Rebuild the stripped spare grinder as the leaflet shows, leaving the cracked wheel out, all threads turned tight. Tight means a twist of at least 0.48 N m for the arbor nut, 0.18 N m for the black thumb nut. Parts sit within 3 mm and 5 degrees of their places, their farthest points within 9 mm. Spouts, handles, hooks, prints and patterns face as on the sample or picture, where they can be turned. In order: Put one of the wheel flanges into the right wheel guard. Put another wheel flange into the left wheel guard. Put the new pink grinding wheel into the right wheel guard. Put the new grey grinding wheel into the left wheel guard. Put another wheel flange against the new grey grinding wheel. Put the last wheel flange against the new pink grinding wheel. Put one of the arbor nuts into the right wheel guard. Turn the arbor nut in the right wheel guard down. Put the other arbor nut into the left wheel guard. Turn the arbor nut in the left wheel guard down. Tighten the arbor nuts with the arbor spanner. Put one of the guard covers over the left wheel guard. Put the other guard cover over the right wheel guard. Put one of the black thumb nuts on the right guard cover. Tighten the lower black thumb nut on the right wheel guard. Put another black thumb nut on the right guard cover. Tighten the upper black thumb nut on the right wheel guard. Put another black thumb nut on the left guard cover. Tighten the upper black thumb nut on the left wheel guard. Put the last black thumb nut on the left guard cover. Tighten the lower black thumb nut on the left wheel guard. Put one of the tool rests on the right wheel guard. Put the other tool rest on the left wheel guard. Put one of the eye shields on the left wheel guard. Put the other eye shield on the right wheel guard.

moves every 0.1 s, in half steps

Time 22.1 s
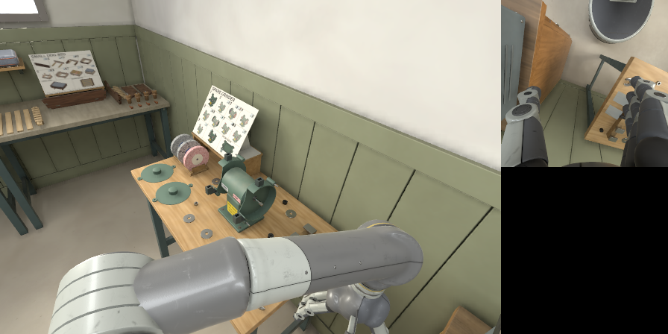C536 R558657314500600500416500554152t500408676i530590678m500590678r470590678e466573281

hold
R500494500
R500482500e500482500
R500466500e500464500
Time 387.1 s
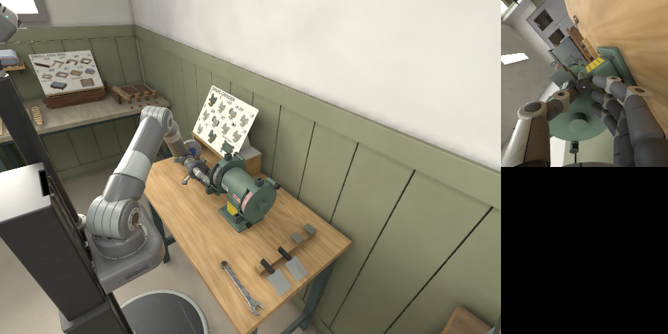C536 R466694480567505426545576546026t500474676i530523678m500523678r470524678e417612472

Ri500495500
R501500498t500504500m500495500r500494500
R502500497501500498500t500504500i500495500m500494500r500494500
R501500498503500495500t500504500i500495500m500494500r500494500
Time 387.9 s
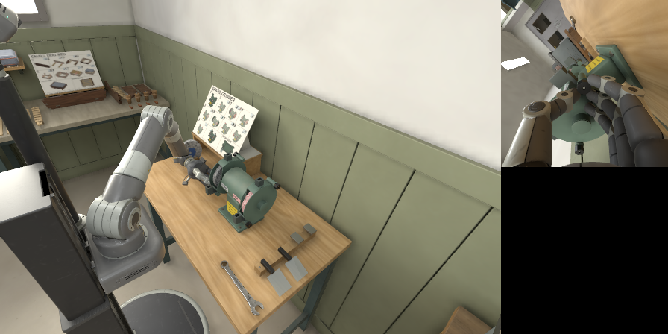C536 R466694480567505426550570550010t500480676i530513679m500513679r470511679e417611472

R500498497513502485500t500510496i500495497m500494497r500495497
R500498497516502484500t500521491i500490496m500488495r500492495
R498498499519502479500t500525489i500488495m500485494r500491494
R498498499523502474500t500524489i500488495m500486494r500492496
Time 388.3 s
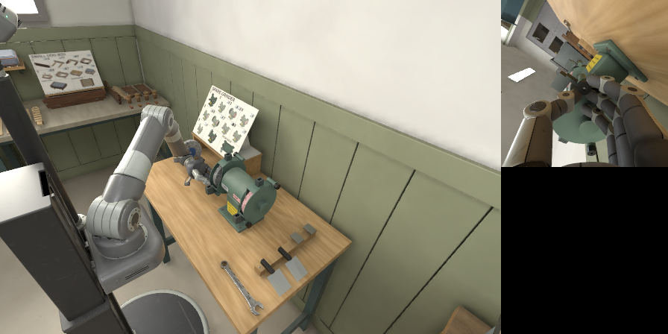C536 R466693479567505426560556557005t500484674i530512677m500512678r470502674e418611472

R496500499524500473500t500524487i500486494m500484493r500494497e511498498
R496500499525502471500t500524488r500497499
R498500499527502472500
R497502500526502474500t500523488
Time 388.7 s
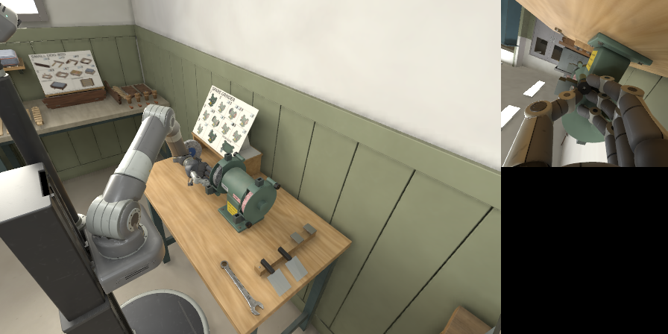C536 R465693479567505426569531565003t500485674i530512677m500512678r470497672e420610471

R497502500519502479500
R499502502513502485500
R499502502511500488500
R499502502510500490500
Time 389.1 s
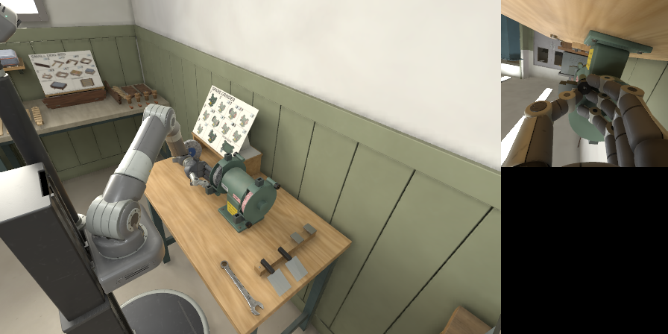C536 R464692478567505426573515567003t500485674i530512677m500512678r470497672e420609471

R499502502510500490500
R499502502510502490500
R500504503510502490500
R500504503510500490500
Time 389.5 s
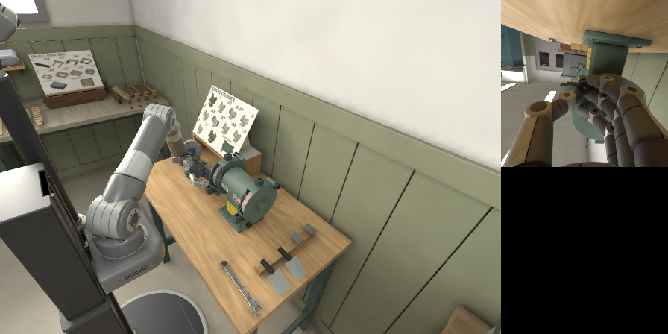C536 R464692478567505426574506567003t500485674i530512677m500512678r470497672e421609471

R499504502510500490500
R500504503510500490500
R500504503510500490500e492502501
R500504503510500490500
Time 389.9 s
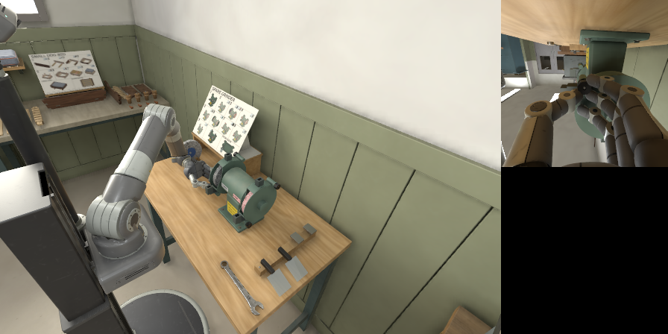C536 R464692478567505426574497567003t500485674i530512677m500512678r470497672e420609471

R502500501498500503500e506500499
Re510500500
hold
hold
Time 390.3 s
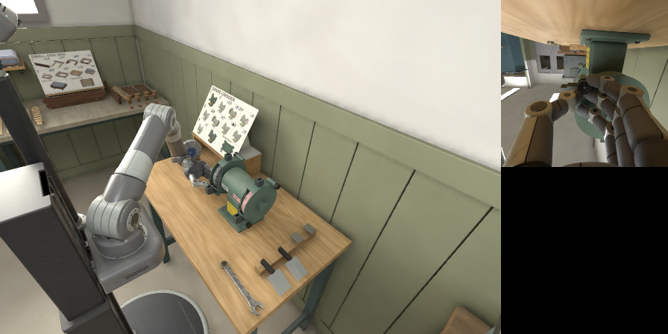C536 R464692478567505426574499567003t500485674i530512677m500512678r470497672e421609471

hold
R499504502509500491500
R499506502516502484500t500522489i500485494
R499506502513502485500e489504502
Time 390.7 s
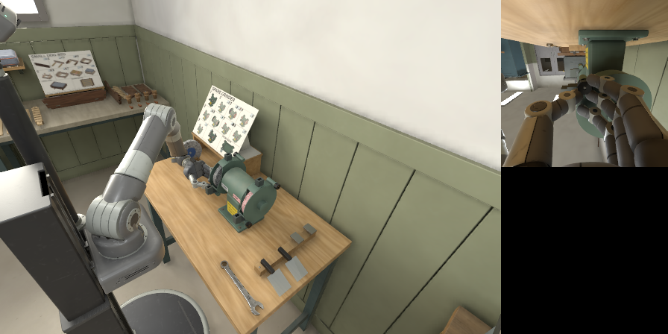C536 R464692477567506426574491566003t500485674i530512677m500512678r470497672e421609471

R499506502510500490500
hold
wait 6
R499504504t500511496i500492497m500491497
Rt500501500i500499500m500499500
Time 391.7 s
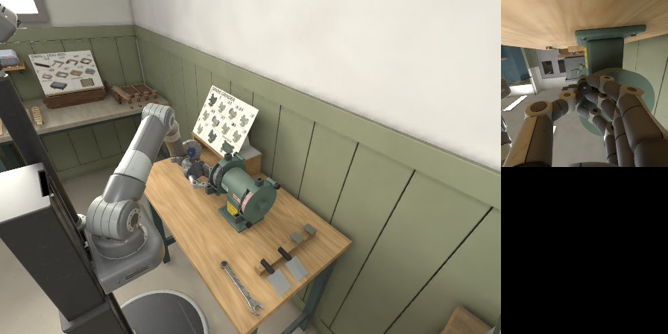C536 R463692477567505426574486566004t500485674i530512678m500512678r470497672e420609471

R498504506t500499500i500501500m500501500r500502500
R497502508t500498500i500503500m500503500r500503501
R491498513508500503500t500497499i500504499m500504499r500505500
R482492522513500509500t500492499i500510499m500509499r500515502
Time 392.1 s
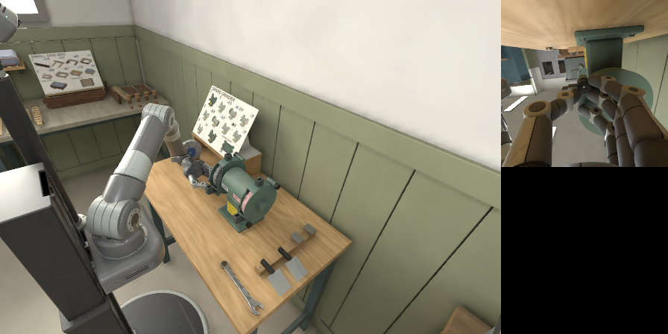C536 R463692479567507426574485566011t500481675i530515678m500515678r470500672e419608470

R471468524514500512500t500489500i500512499m500509500r500520504
R462444520511498512500t500491501i500509500r500520505
R454426517511494512500t500497501i500504501r500514504
R455414512511494512500t500500501
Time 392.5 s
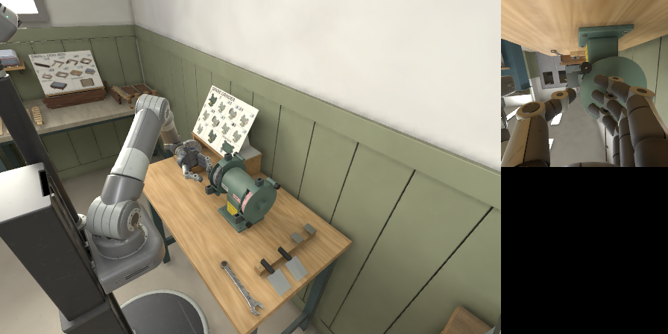C536 R455682484568521429573486566028t500472675i530525678m500523678r470520677e417596465

R471406499510496514500m500501500r500504501
R490404486510496514500i500499500
R518408471511494515500
R538416460511494515500e527418409
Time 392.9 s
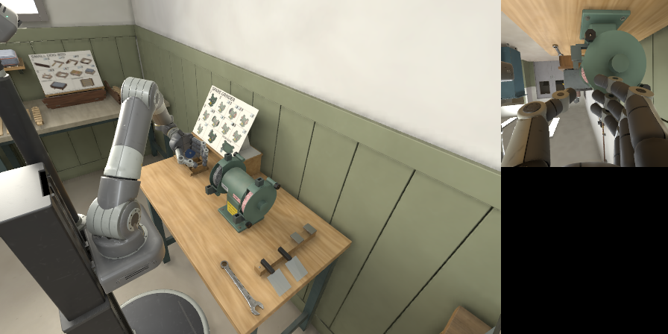C536 R452661481568534435572489569028t500473676i530525678m500524678r470524678e416577449

R552426454510496517500
R559434451510496517500
R558442453511496515500
R552452458510498514500
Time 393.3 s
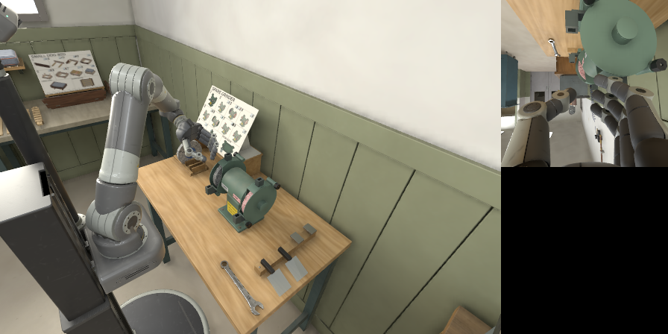C536 R464647471565548441570492571028t500473676i530525678m500524678r470524678e420562427

R532474476506498509500
hold
hold
hold
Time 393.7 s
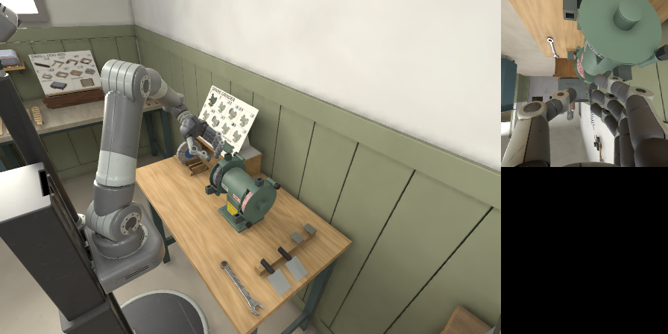C536 R468643468563552443570493571028t500473676i530525678m500524678r470524678e420559421

R501500498i500501500m500501500r500502501
Rt500491504i500514503m500510503r500516504
Rt500469507i500546504m500531506r500540506
Rt500448504i500576493m500549504r500572495
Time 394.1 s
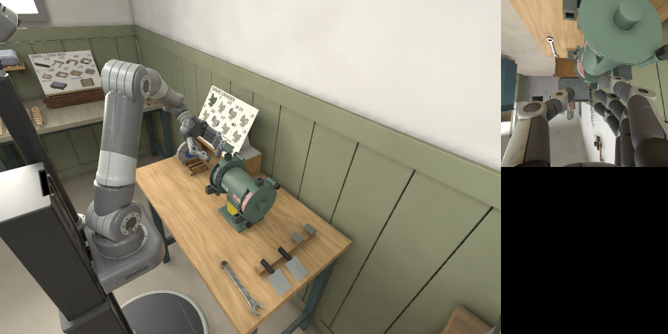C536 R468643468563552443570493571045t500466679i530539682m500534681r470538682e420559421

Rt500442497i500582478m500551498r500575484
Rt500460494i500569474m500540494r500561475
Rt500478494i500563472r500533481
Rt500488496i500564467r500517488
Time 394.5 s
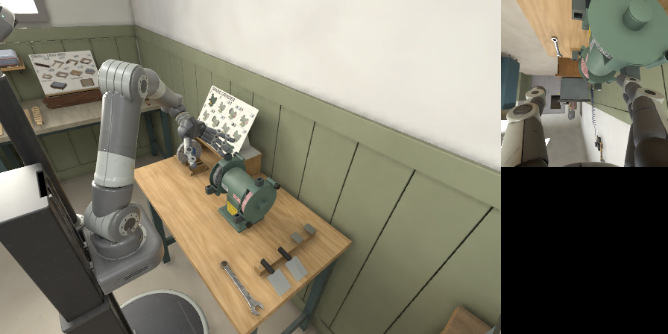C536 R466643465562552441571495570151t500413678i530567685m500587679r470616664e420559421

R518500520503498495500i500567462r500509493
R523496516505498496500t500501499i500564465m500497500
R549480500509496501500t500512500i500559470m500488500
R577462481514494508500i500557472
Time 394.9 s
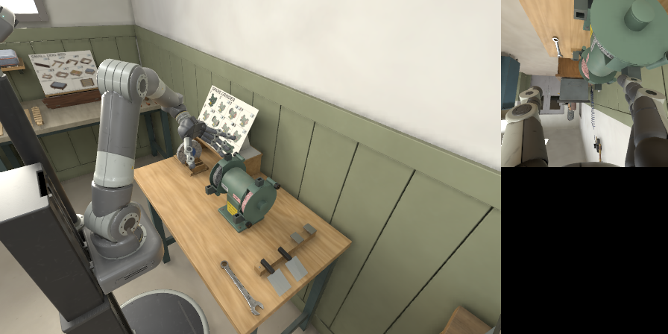C536 R467643465561555442570498572150t500412677i530568684m500586679r470625657e419558418

R608452461520498509500t500509499i500557472m500490499
R622460452521502512500t500509499m500490499
R600472448518502515500t500508499m500490499
R589476450519500515500t500509499m500489500
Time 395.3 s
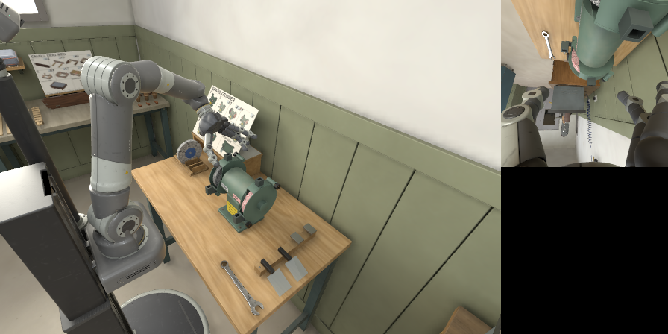C536 R490634455554568451569497572124t500424676i530623658m500571678r470625657e418553403

R599488452519500518500t500508499m500488500
R607502455518500520500t500507500m500487500
R604514460516500519500t500506500m500488500
R600522465516500519500t500507500m500488500
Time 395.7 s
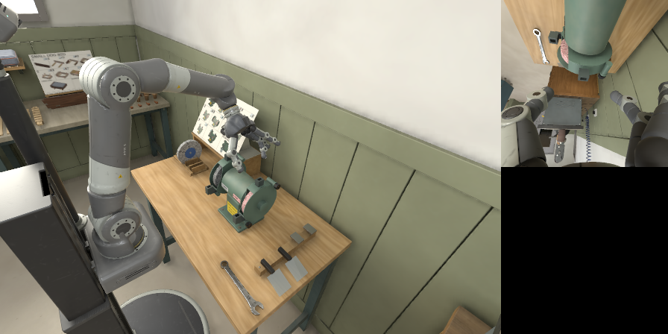C536 R511635445543581460570499572102t500432676i530624657m500557678r470625657e422553399

R602532469516500519500t500508500m500488500
R603540472517500517500t500509500m500488500
R598546476516502516500t500510500m500488500
R595552476516504516500t500510500m500488500
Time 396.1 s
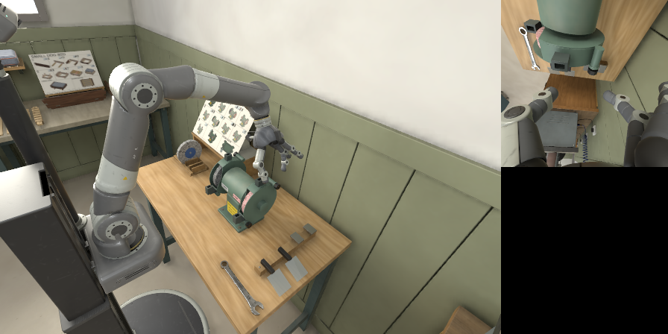C536 R533643439530591470571500571080t500441676i530625657m500544678r470625657e436557402

R593560480516504516500t500510500m500489500
R588564479517504514500t500509500m500495500
R583570480517504514500t500511500m500496500
R577576481517504514500t500512500e592554491
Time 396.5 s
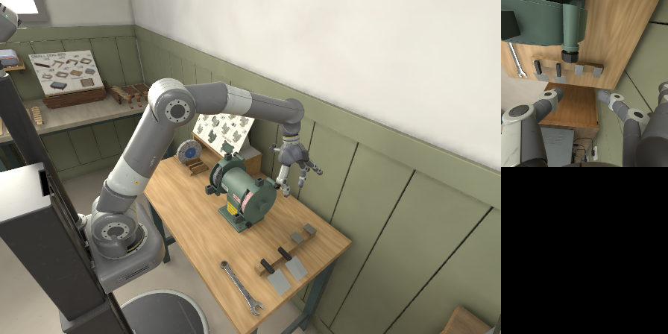C536 R553657435517596480573501568060t500451676i530625657m500535678r470625657e456567405

R569584485515504513500t500512500e587558488
R561590486515506510500t500502499i500500501m500495499
R550598491515506510500t500510498i500497503m500482495r500497502
R543602494515506510500t500502500i500500501m500499500r500499500
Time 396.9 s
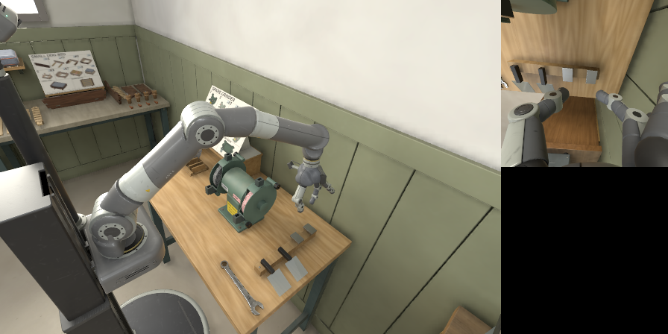C536 R566676432507599490576502565045t500460676i530625657m500528677r470624657e474581403

R539602493514504508500t500512498i500496503m500489497r500497502
R533596494513504506500t500502501i500501499m500510503r500502498
R523576499511504505500
R513552499508502503500
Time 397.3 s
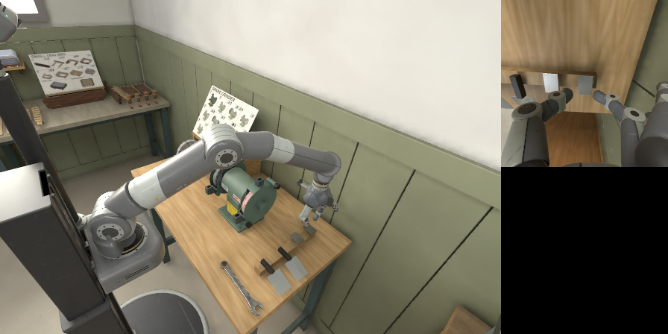C536 R574697430500600498578501562039t500466675i530623658m500528678r470623658e486595400

R504526501
hold
R499500502500502500500
hold
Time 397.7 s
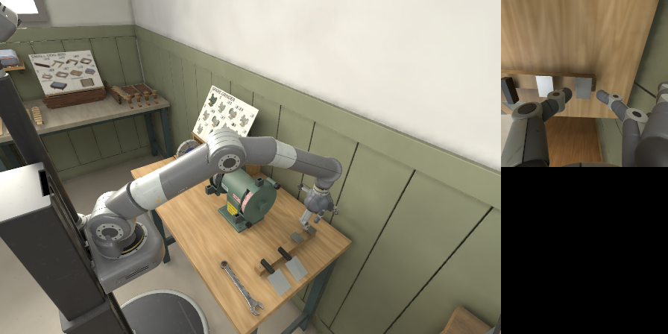C536 R575700430500600500579500561044t500465676i530624657m500532678r470624657e487597400

hold
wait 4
R497500500
hold
hold
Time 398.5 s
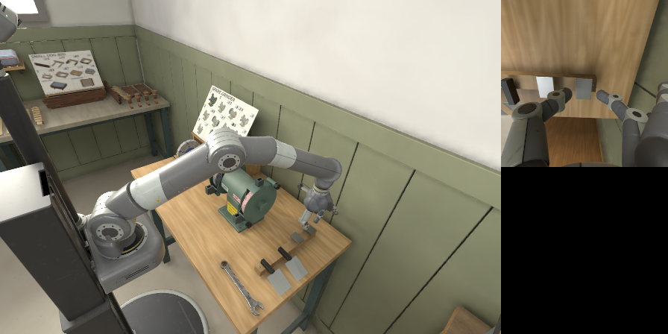C536 R574700430500600500579500561044t500465676i530624657m500532678r470624657e487596400

hold
R501514498500498500500
R501528498
R500534500
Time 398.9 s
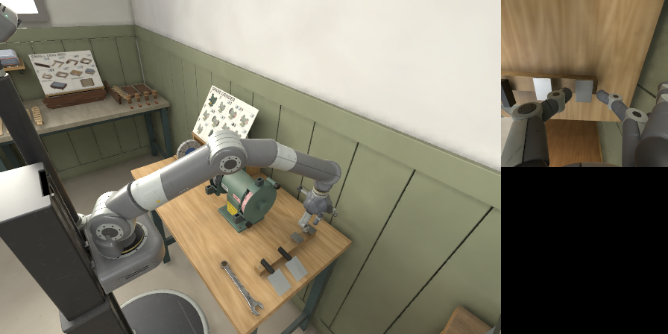C536 R574704430500600500578500562044t500465676i530624657m500532678r470624657e488598400

R500528500
R500514500
R500504500
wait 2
Rt500505500m500495500
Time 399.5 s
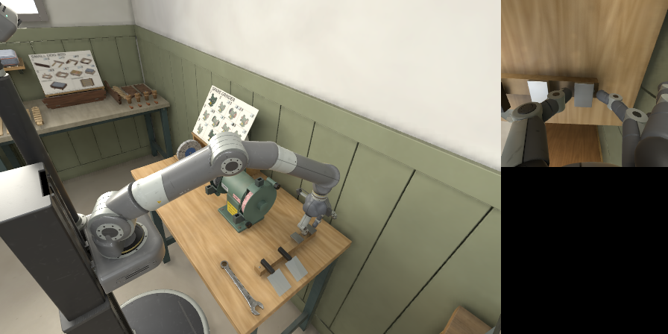C536 R574707430500600500578500562044t500465676i530624657m500532678r470624657e489599400

Rm500494500
Rt500505500
Rt500505500m500494500
Rt500505500m500494500
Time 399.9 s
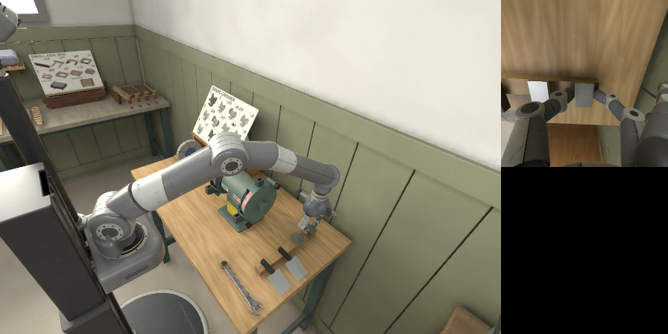C536 R574707430500600500578500562033t500470676i530624657m500527678r470624657e488599400

Rt500505500m500494500
Rt500503499m500495498r500500501
Rt500507497i500495504m500488495r500497503
Rt500512496i500493506m500481493r500493506
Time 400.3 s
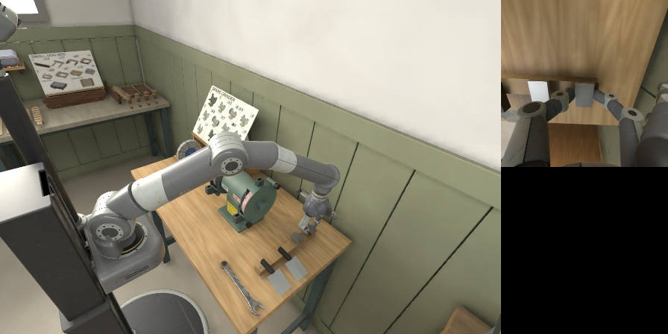C536 R574707430500600500578500562030t500471676i530623658m500525678r470624657e488599400

Rt500513496i500492506m500481493r500493506
Rt500513496i500492506m500481493r500492506
Ri500492506r500492506
Ri500492505r500492506
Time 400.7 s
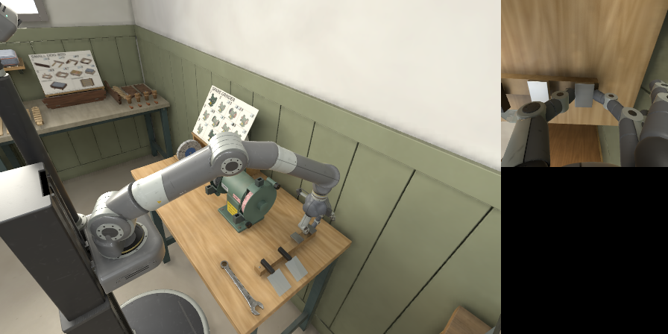C536 R574707430500600500578500562028t500472676i530615664m500524678r470616664e489599400

Ri500492505r500492505
Ri500492505r500492505
R500496500i500492505r500492505
R500482500i500492505r500492505
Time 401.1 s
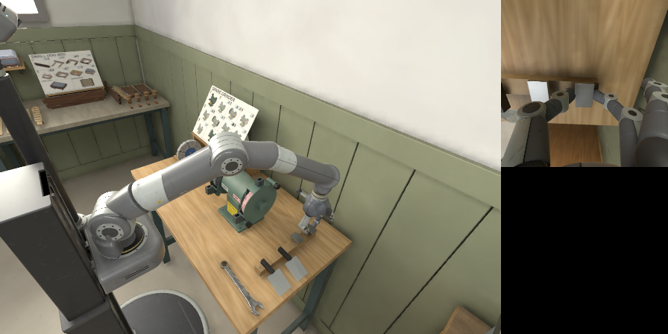C536 R574707430500600500578500562028t500472676i530604671m500524678r470606671e488599400

R497464500i500491504r500492504
R483442496498508499500
R465430490498516499500
R442432479497526500500i500498501r500496502
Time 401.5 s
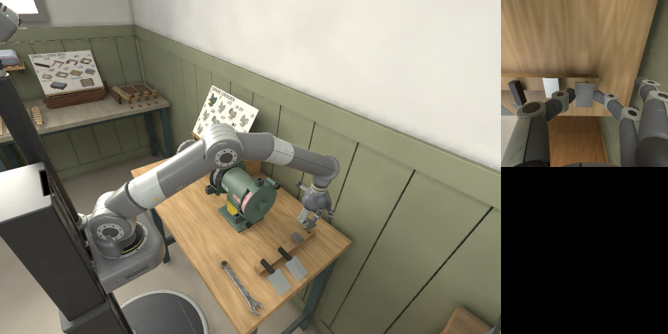C536 R571696429501600499582500557028t500472676i530596675m500524678r470598675e483591399

R427442471496534499500
R426450470496536499500
R429452469497536500500
R433456470497538500500
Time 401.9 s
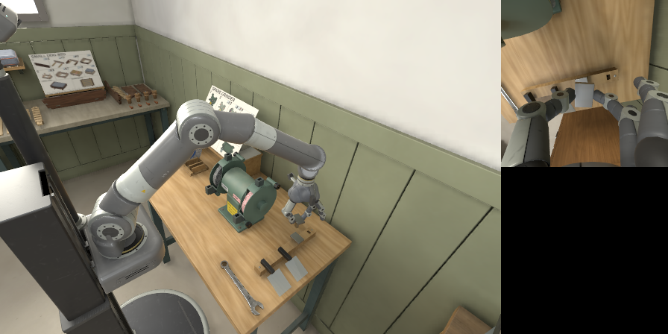C536 R555684423502600497594500533028t500472676i530595676m500524678r470595677e468574397

R436458472497538500500
R440460475497536500500
R441462476500538500500
R440462477500538500500
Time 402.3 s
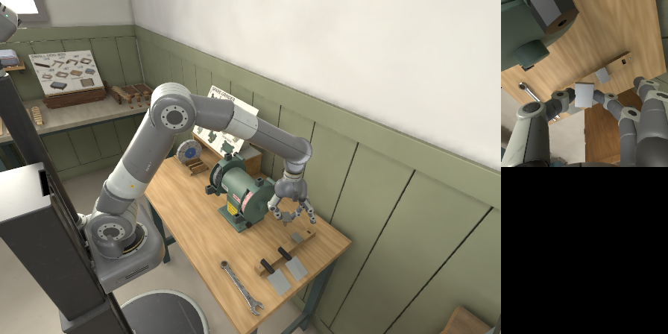C536 R543676417502600495600499509028t500472676i530595676m500524678r470594677e454564395

R440462477500536500500
R441464483500536500500
R440466485500538500500
R438468488500538500500
